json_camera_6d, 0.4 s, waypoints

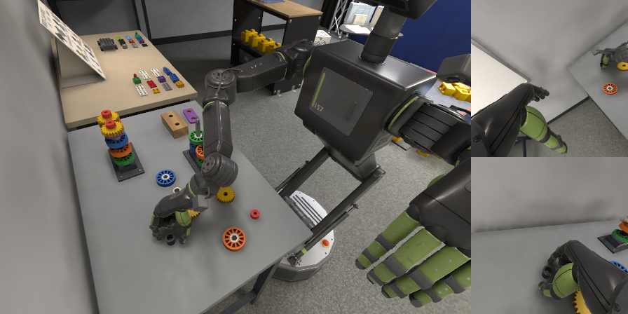R -162 201 553, -11 93 36, -99 -14 3, 27, tips 15 17 124, 15 76 125, 6 44 74, -10 40 66, -21 39 59. L 203 105 278, -7 70 72, 84 -34 41, 96, tips 15 12 123, 21 -106 124, 4 -106 125, -13 -107 122, -28 -104 102. Base. Camera 565, 7 -70 -71
{"right": {"position": [-0.162, 0.201, 0.553], "rotation": [-0.079, 0.351, -0.933, -0.990, -0.135, 0.033], "gripper": 0.027, "thumb": [0.015, 0.017, 0.124], "index": [0.015, 0.076, 0.125], "middle": [0.006, 0.044, 0.074], "ring": [-0.010, 0.040, 0.066], "little": [-0.021, 0.039, 0.059]}, "left": {"position": [0.203, 0.105, 0.278], "rotation": [-0.531, -0.633, 0.564, 0.845, -0.341, 0.413], "gripper": 0.096, "thumb": [0.015, 0.012, 0.123], "index": [0.021, -0.106, 0.124], "middle": [0.004, -0.106, 0.125], "ring": [-0.013, -0.107, 0.122], "little": [-0.028, -0.104, 0.102]}, "base": [0.000, 0.000, 0.000]}

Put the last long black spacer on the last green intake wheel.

{"right": {"position": [-0.163, 0.200, 0.553], "rotation": [-0.079, 0.351, -0.933, -0.990, -0.136, 0.033], "gripper": 0.020, "thumb": [0.015, 0.023, 0.123], "index": [0.015, 0.069, 0.124], "middle": [0.006, 0.044, 0.073], "ring": [-0.010, 0.041, 0.066], "little": [-0.021, 0.039, 0.059]}, "left": {"position": [0.203, 0.104, 0.278], "rotation": [-0.531, -0.633, 0.564, 0.845, -0.340, 0.413], "gripper": 0.096, "thumb": [0.015, 0.012, 0.123], "index": [0.021, -0.106, 0.124], "middle": [0.004, -0.106, 0.125], "ring": [-0.013, -0.107, 0.122], "little": [-0.028, -0.104, 0.102]}, "base": [0.000, 0.000, 0.000]}
